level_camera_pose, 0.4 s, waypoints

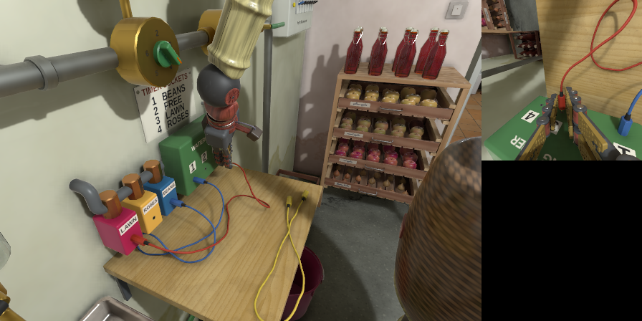R -51 375 633, -2 87 49, -37 45 -82, 13. Camera 464, -1 52 86, 100 3 0
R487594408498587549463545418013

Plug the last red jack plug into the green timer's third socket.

R486593409498587549463545418000
